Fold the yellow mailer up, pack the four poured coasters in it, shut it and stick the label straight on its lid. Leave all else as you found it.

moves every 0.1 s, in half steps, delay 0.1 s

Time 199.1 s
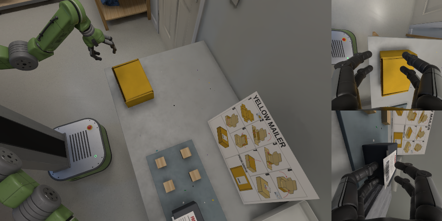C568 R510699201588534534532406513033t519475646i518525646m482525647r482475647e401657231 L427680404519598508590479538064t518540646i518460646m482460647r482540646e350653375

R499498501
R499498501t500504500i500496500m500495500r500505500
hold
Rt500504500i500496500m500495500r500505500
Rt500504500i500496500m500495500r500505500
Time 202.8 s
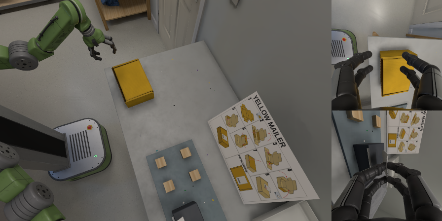C568 R503679205585541533538409515000t519496645i518506645m482505646r482496646e393659240 L428680404519598508590480538058t518537646i518463647m482463647r482537646e352653376

R499494630 L516500510499500504500t500488500i500512500m500512500r500488500
R499496627501498499500 L517500508t500488500i500512500m500512500r500488500
R499498624 L517500505499500501500t500489500i500512500m500512500r500488500
R499498624 L516502504497500503500t500497499i500505499m500505499r500496499
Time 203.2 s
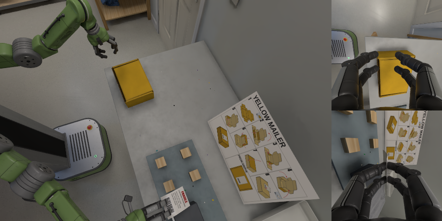C568 R504678233585541533538409515000t519496645i518506645m482505646r482496646e385665255 L432681406516598507591483538027t518521646i518478647m482478647r482522646e356651377

R501496626 L516500507t500488495i500518493m500518493r500482493
R499496627 L517500508499500501500t500497500i500503500m500504500r500497500
R499496627501498499500 L516500510500500503500t500495499i500508498m500509498r500492498
R499496627 L516500507499500504500t500486494i500520490m500520490r500481491
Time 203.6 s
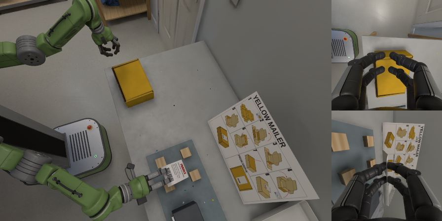C568 R504678260585541533538409515000t519496645i518506645m482505646r482496646e379668265 L436681407514599506591485539008t518513645i518489644m482489644r482511644e361649379

R499496624 L516500507t500502501i500499501m500499501r500502501
R499496624500498497500 L517500505499500501500t500506504i500490505m500491505r500508505
R499498624 L516500507499498501500m500491504r500508504
R498498626 L516500507500500503500
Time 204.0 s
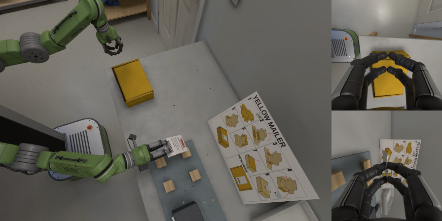C568 R504678286585540534537408515000t519496645i518506645m482505646r482496646e375669272 L440682408511599505591488539009t518513646i518489646m482489646r482512646e366647381

R498496626t499524485i500465475m500460469r500539469 L516500507499500504500
R499496624501498499500 L517500505
R499496624 L516500507499500501500
R493496625 L516500507499500501500
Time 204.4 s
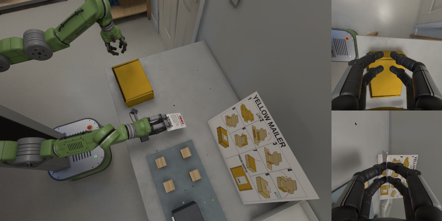C568 R505677313585539534536408515000t518496645i518506645m482505646r482496646e377668277 L444682410508600504592491539013t518514647i518486647m482485647r482515647e370644382

R485496622 L516500507497500503500
R465498617 L517500505
R442500608501498499500 L517500505500500503500
R417502592 L516500507500500503500
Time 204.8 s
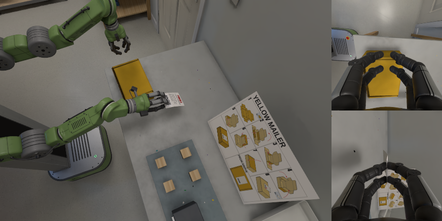C568 R500677339585539534536408515000t518496645i518506645m482505646r482496646e377667283 L448682411506600502592494539013t518514647i518486647m482485647r482515647e375642384

R402502578 L516498504500500503500
R398502571501498499500 L516498504499498501500
R396502569 L517498505499498501500
R396504569500498500500 L517500505499500504500
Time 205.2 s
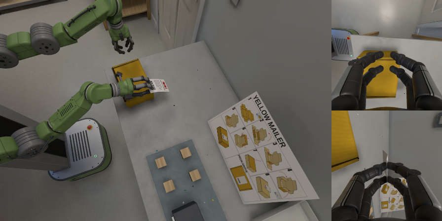C568 R479678356585538535535407515000t518496645i518506645m482505646r482496646e368669283 L451683413503600501592497540013t518514647i518486647m482485647r482515647e380639386

R398504571500498500500 L517500505
R398504571 L517502505499500501500
R403502565500498500500 L516502504499500501500
R437500539 L509498503
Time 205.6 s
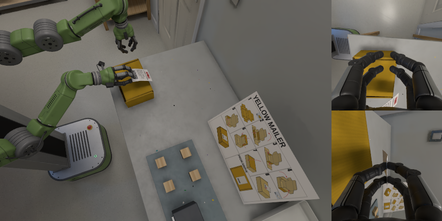C568 R458678371585538536534407515000t518496645i518506645m482505646r482496646e364670284 L455683414500600500592500540013t518514647i518486647m482485647r482515647e385636388

R476500513
hold
hold
hold
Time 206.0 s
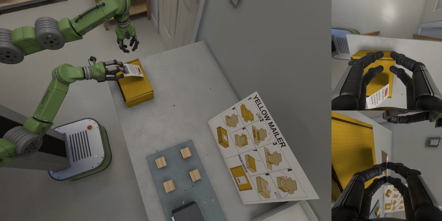C568 R452679375585538536534407515000t518496645i518506645m482505646r482496646e364670285 L456683415500600500592500540013t518514647i518486647m482485647r482515647e385636388

hold
L497498497
Rt500523485i500465476m500460468 L499496496
hold
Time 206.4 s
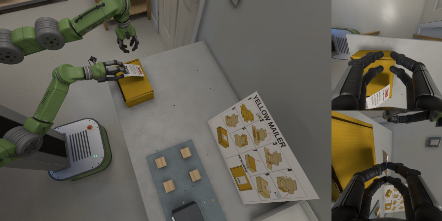C568 R453679375585538537535407515000t518496645i518506645m482505646r482496646e364670285 L456683414500600500592500540013t518514647i518486647m482485647r482515647e385636388

hold
hold
R501514499 L503502489t500498500i500501500m500501500r500499500
R503528500 L507506482t500491497i500512496m500512496r500489496
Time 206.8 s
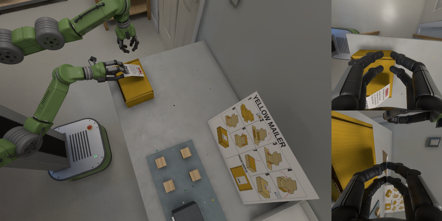C568 R453679375585538537535407515000t518496645i518506645m482505646r482496646e364670285 L456683414500600500592500540013t518514647i518486647m482485647r482515647e385636388

R503536500 L510508476t500497500i500503500m500502500r500498500
R500536497 L510506476t500494498i500508497m500508497r500492497
R496534496501500499500 L510508476t500487494i500518491m500518491r500482491
R493534496 L510508479t500502501i500498502m500498502r500502502
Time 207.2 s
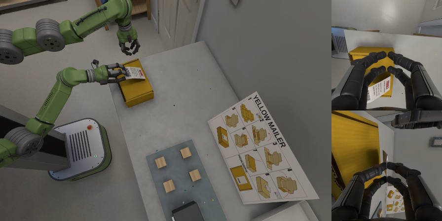C568 R453686375585538536535407515000t518496645i518506645m482505646r482496646e363672284 L459685410500600500592500540000t518507645i518493645m482493644r482507644e386636385

R489532495 L510506479i500495503m500495503
R486530495 L511506474i500495502
R490518496 L519508449
R496508496i500466477r500540468 L527508420
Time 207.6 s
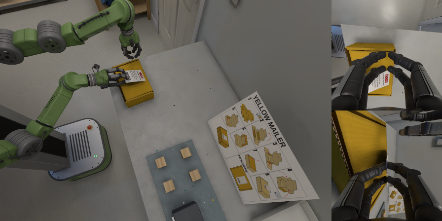C568 R451693374585537537534407515000t518496645i518506645m482505646r482496646e362674282 L462687405500600500592500540004t518510647i518490647m482490647r482510647e388636383

L531508408
L531512410
L524534429
L515554453
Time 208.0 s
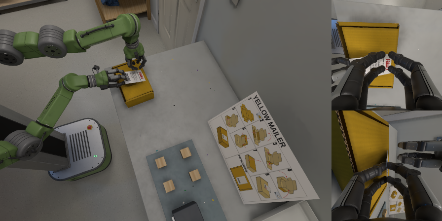C568 R451694374585537537534407515000t518496645i518506645m482505646r482496646e362674282 L468690386500600500592500540005t518510647i518489647m482490647r482511647e393636375

L505546477
L501526493
L497516500
L496514501
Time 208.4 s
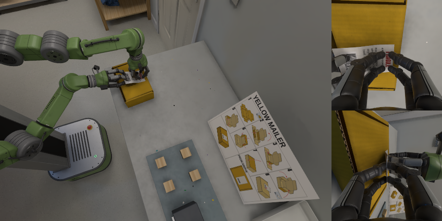C568 R451694374585537537534407515000t518496645i518506645m482505646r482496646e362674282 L470698382500600500592500540005t518510647i518489647m482490647r482511647e393638373

hold
hold
L497508500r500501500
hold
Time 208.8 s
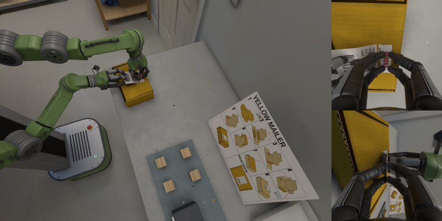C568 R451694374585537537534407515000t518496645i518506645m482505646r482496646e362674282 L470699382501600500592499540005t518510647i518489646m482489647r482510646e393639373

hold
Rt500492502i500505499m500497497r500497501 Lt500501500
Rt500488503i500507499m500507499r500491503
Rt500484504r500488504
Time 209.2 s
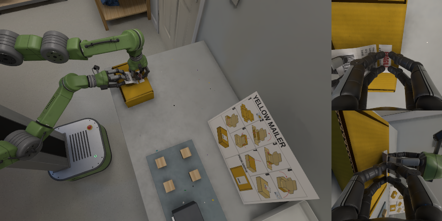C568 R451693374585537537534407515000t518493645i518506644m482506646r482494647e362674282 L470699382501600500592499540005t518510646i518489646m482489647r482510646e393639373

Rt500487503i500509500m500508499r500490503 Lr500501501
Rt500496501i500512502m500512502r500496502
Rt501508498i500513502m500514503r500504499 Lr500502501
Rt501518495r500510498
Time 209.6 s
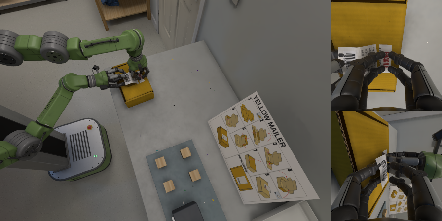C568 R451693374585537537534407515021t518481649i518519645m482517646r482484650e362674282 L470699382501600500592499540005t518511646i518489646m482489647r482510646e393639373

Li500501501
Rt499506499i500502501
Rt499500500r500502500
Rt498495501r500501500
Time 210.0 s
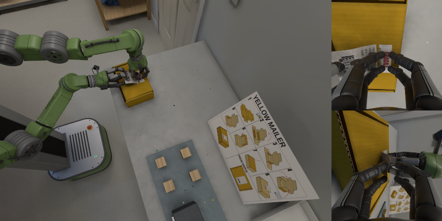C568 R451694374585537537534407515014t519496645i518526646m482525648r482494648e362674282 L470699382501600500592499540005t518511646i518490647m482490647r482510646e393639373

Rt499491501 Lr500502502
R497498500t499489502 Li500500501
R484498493t500491502
R469498486
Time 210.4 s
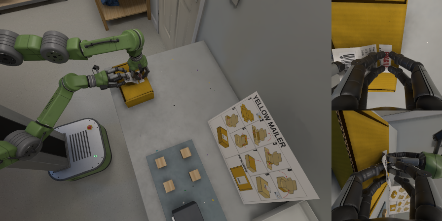C568 R451693374585537537534407515023t517487646i518526647m482525648r482493649e362674281 L470699382501600500592499540005t518511646i518489647m482489647r482510647e393638373

R463494481
R464490479t501508499 Lr500504501
R471486478t501508499
R476480476m500501499 Li500499500r500504501
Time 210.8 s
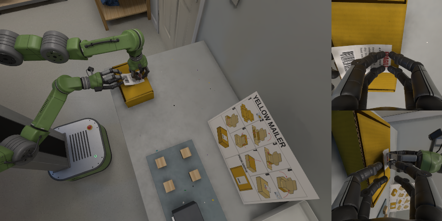C568 R443692370585537537534407515022t518488647i518526647m482525648r482495648e359674275 L470699382501600500592499540005t518511646i518490647m482489647r482510647e393639373

R478476476t500501500 Li500499500
R480476478
R487484485
hold
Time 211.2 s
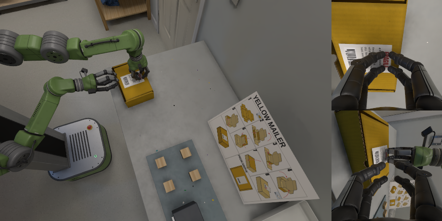C568 R439687365585537537534407515019t518491647i518526647m482526647r482495648e357673270 L470699382501600500592499540005t518511646i518490647m482489647r482510646e393639373

hold
Li500499500r500504502
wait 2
Lr500505502
R499502501
hold
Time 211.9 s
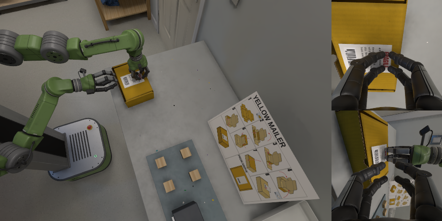C568 R439687364585537537534407515019t518491647i518526647m482526647r482495648e357673271 L470699382501600500592499540005t518511646i518489646m482489647r482510646e393639373

R500500500
hold
Lt500500501
R503500491 L491496497t500506501i500493501m500494500r500512502
R509500473 L482474493t500507501m500493500r500513502
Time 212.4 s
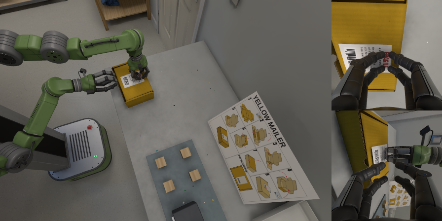C568 R439687364585537537534407515019t518491647i518526647m482526647r482495648e356673270 L470699382501600500592500539009t518512647i518488647m482488647r482513647e393639373

R515498459 L466464486t500505500i500496500m500495500r500511501
R515496456 L443474475t500501499m500499500r500500499
R509496464 L442498477t500499499r500495498
R503498483 L467516488
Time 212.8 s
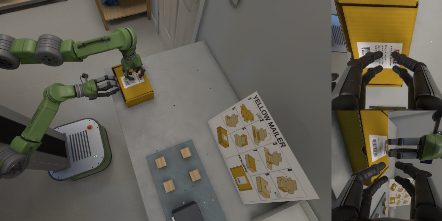C568 R442687356585537537534407515019t518491647i518526647m482526647r482495648e353672265 L461694378501600500592499540017t518516647i518484647m482484647r482519647e384643371

L491526497
L501530501
L501522501r500499500
L497508500
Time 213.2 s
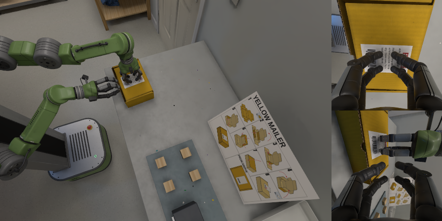C568 R443687356585537537534407515019t518491647i518526647m482526647r482495648e353672265 L460699378500600500592500540015t519515646i518484647m482484647r482516646e384645371

L490494496
L487472490r500500501
L480462481
L461476468
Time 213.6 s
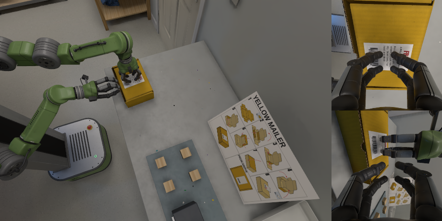C568 R443687355585537537534407515019t518491647i518526647m482526647r482495648e353672265 L458695376501600500592499540016t518516646i518484647m482484647r482516647e381644370

L460500467
L477516481
L493524490m500495501
L499528496m500494501
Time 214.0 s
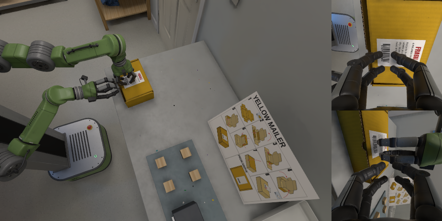C568 R442687355585537537534407515012t518491647i518519644m482526647r482495648e353672264 L453697371500600500592500540016t518516646i518484647m482488646r482516647e377646368

L497524497m500493501
L496512499m500494501
Ri500507502 L493494499m500495501
L494472500
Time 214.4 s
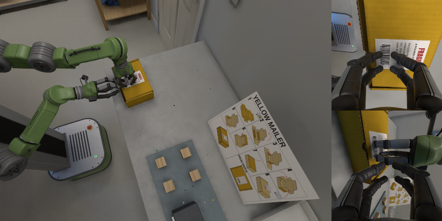C568 R442687355585537537534407515012t518491647i518519644m482526647r482495648e353672264 L453699371500600500592500540016t518516646i518484647m482484647r482516647e377647368

L492464511
L482472530
L479494533m500493501
L489514520m500498500
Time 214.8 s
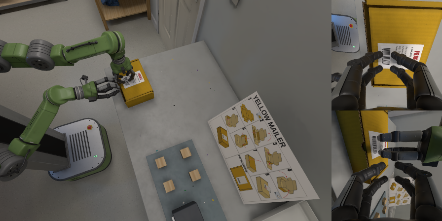C568 R443687355585537537534407515019t518491647i518526646m482526647r482495648e353672265 L451695376500600500592500540016t518516646i518484647m482481647r482516647e375646370

L497524506m500502499
L500528500
L499520499
L499508499
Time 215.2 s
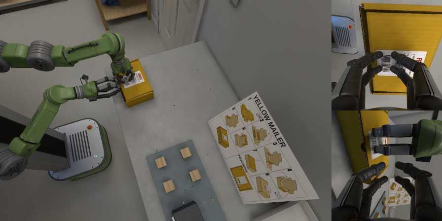C568 R443687355585537537534407515019t518491647i518526646m482526647r482495648e353672265 L451699377500600500592500540016t518516646i518484647m482483646r482515646e375649370

Re500498500 L500492500m500501500r500501500e507502501
L507470504
L526462511
L546476519
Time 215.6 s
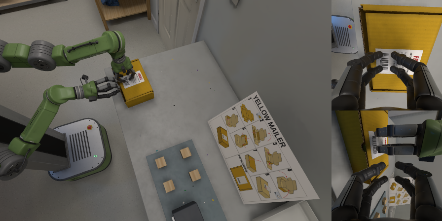C568 R443687355585537537534407515019t518491647i518526646m482526647r482495648e353672265 L453695378500600500592500540016t518516646i518484647m482484646r482516646e378646371

L560492527
L564498529
L550504523
L523514511
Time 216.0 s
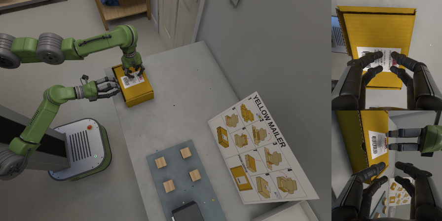C568 R443687355585537537534407515019t518491647i518526646m482526647r482495648e353672265 L466695383499600500592501540016t518516646i518484647m482484646r482516646e390639374

L503524503
L496526499
L496520499
L499510499
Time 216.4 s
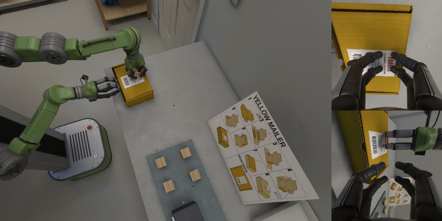C568 R443687355585537537534407515019t518491647i518526646m482526647r482495648e353672265 L467699384501600500592499540016t519515646i518484647m482484646r482515646e390641374

L499496499
L499476499t500501501r500501501
L504464487
L511474466
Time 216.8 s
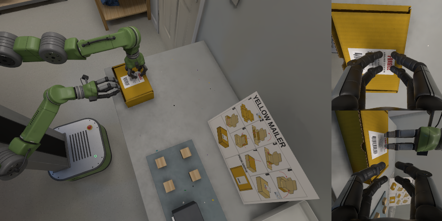C568 R443688356585537537534407515019t518491647i518526646m482526647r482495648e353672265 L467695383500600500592500540017t519516647i518484647m482484646r482516647e390639373

L511496463
L505514480
L500524494
L499526501
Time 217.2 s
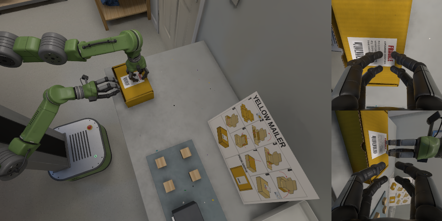C568 R443687355585537537534407515019t518491647i518526646m482526647r482495648e353672265 L469697378500600500592500540017t519516647i518484647m482484646r482516647e392639371

L497520503
L497510500
R503496494 L494486500t500501500r500501500
R511492489 L494442503
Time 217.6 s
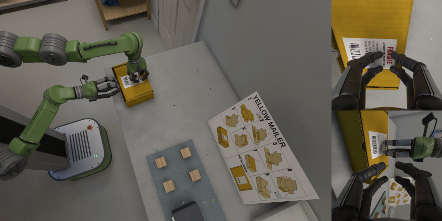C568 R443687355585537537534407515019t518491647i518526646m482526647r482495648e353672265 L469698378500600500592500540016t519516647i518484647m482484646r482516647e392640371

R515486484 L483418523
R515482481 L461434554
R514484480 L442462580
R514484483 L436476591
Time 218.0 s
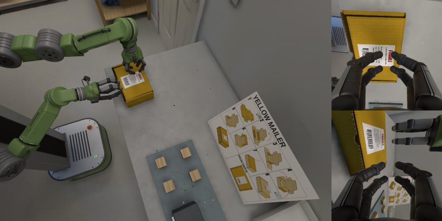C568 R447684351585537537534407515019t518491647i518526646m482526647r482495648e352671264 L463685388501600500592499540016t519516646i518484647m482484646r482516646e387637376

R515484484 L435482593
R517486483 L436484591
R517486480 L439486591
R517484480 L438484593
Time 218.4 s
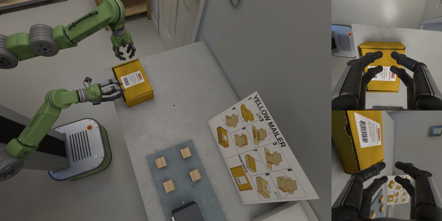C568 R451681348585537537534407515019t518491647i518526646m482526647r482495648e351670264 L450682407501600500592499540016t519516646i518484647m482484646r482516646e378638383

R512486484 L447486572
L472492534
hold
hold
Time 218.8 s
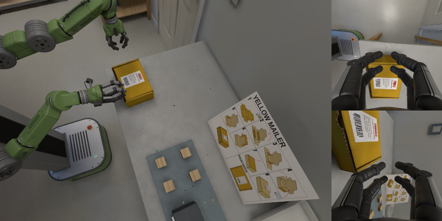C568 R452680346585537537534407515019t518491647i518526646m482526647r482495648e350669264 L443680417501600500592499540016t519516646i518484647m482484646r482516646e374638387

hold
hold
hold
hold
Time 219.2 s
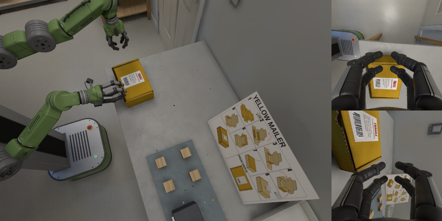C568 R452680346585537537534407515019t518491647i518526646m482526647r482495648e351669264 L443680417500600500592500540016t519516646i518484647m482484646r482516646e375638387

hold
hold
R503490494t500490500i500493500m500493500r500486499 L493492504t500506500i500494500m500494500r500506500
R510482490t500485500i500499500m500499500r500480499 L485486510t500512500i500489500m500488500r500511500
R513476487t500482500i500506500m500506500r500477499 L482482513t500516500i500484500m500484500r500516500
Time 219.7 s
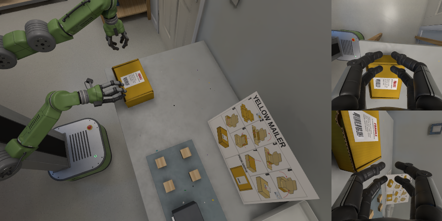C568 R453679345585537537534407515022t518485647i518523646m482523647r482489647e350669264 L442680417500600500592500540023t519520647i518481647m482481646r482519646e374637387

R513476487t500482500i500514500m500514500r500479500 L482482513t500517500i500482500m500482500r500518500
R513478487t500482500i500517500m500517500r500481500 L482482513t500517500i500482500m500482500r500518500
R515478487t500483500i500518500m500518500r500481500e501496504 L482482513t500517500i500482500m500482500r500518500e490482504
R514478486t500483500i500518500m500518500r500482500e504494507 L482482513t500516500i500483500m500483500r500517500e490480504
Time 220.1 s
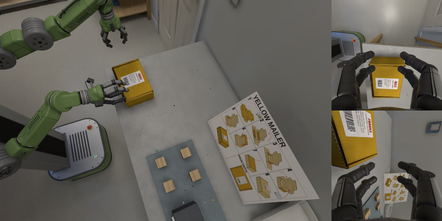C568 R456674343585537537534407515060t518461647i518538647m482538647r482463647e351668266 L439676420501600500592499540066t519541647i518460647m482460647r482540647e372635388

R513478487t500487500i500514500m500514500r500486500e504492507 L482482513t500510500
R513478487r500492499 L482484510
R513478490 L483482512
R507486493
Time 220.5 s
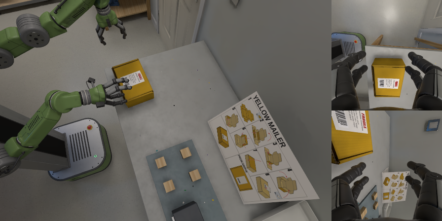C568 R459670340585537537534407515091t518446647i518553647m482553647r482447647e351667267 L435673423501600500592500540092t519554647i518446647m482446647r482554647e369632389

L496494501
hold
R499498499
hold
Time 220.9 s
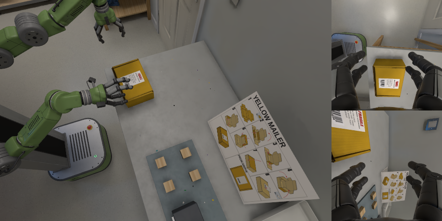C568 R460669340585537537534407515092t518446647i518554647m482554647r482446646e352667267 L435672424500600500592500540092t519554647i518446647m482446647r482554647e369632389

hold
hold
hold
hold
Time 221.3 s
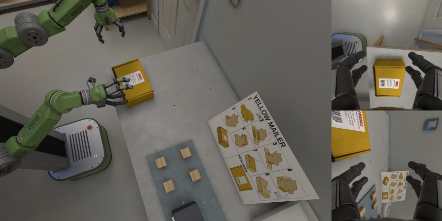C568 R460668340585537537534407515092t518446647i518554647m482554647r482446646e352667267 L435672424500600500592500540092t519554647i518446647m482446647r482554647e369632389

hold
hold
hold
hold
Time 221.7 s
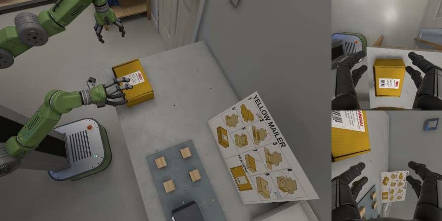C568 R460668340585537537534407515092t518446647i518554647m482554647r482446646e352667267 L435672424500600500592500540092t519554647i518446647m482446647r482554647e369632389

done
